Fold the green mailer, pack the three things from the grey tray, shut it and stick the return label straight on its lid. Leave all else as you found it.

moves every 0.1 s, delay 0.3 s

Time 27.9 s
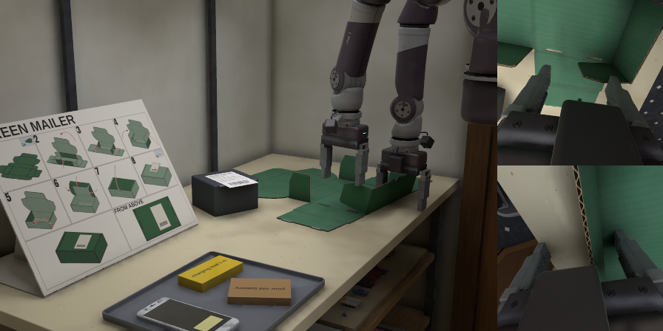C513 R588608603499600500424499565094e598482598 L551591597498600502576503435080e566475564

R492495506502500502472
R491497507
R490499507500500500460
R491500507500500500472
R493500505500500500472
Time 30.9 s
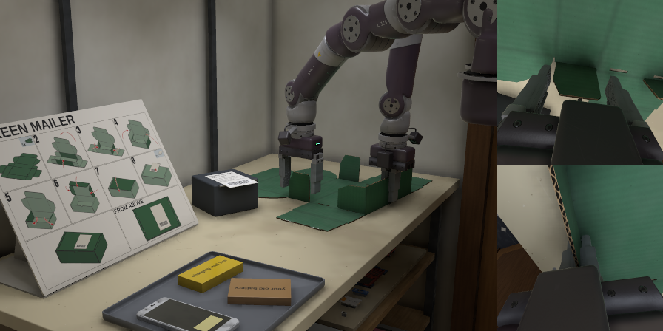C513 R582607608499600500424499565007e598482600 L531601614500600499576499435080e558504565

L507493494
L508493493
L508493493
L508494492
L509495491
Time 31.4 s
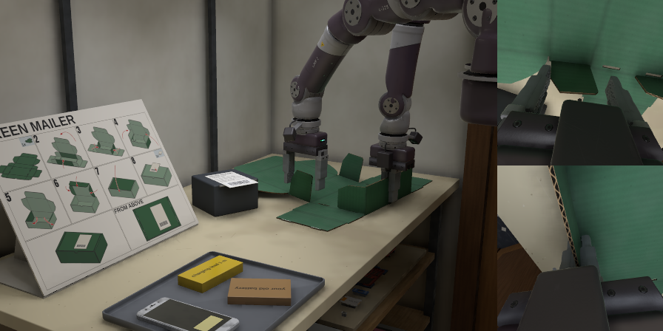C513 R582607608499600500424499565007e598482600 L533598613499600501576501435081e558496566

L510495490
L510496490
L511497490
L511498489
L512499488
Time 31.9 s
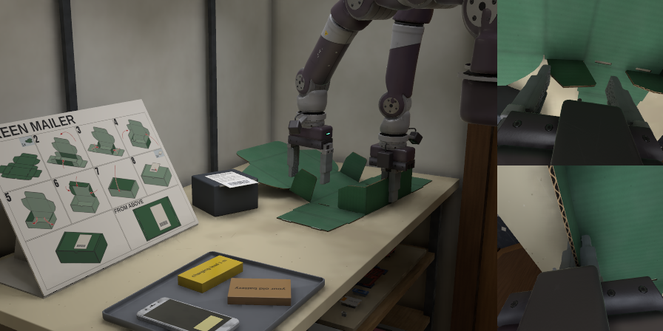C513 R582607608499600500424499564007e598482600 L536593610499600502576502435081e560487565

L512499488
L513500488
L514501487
L515502487497500497500
L515503486496500496500
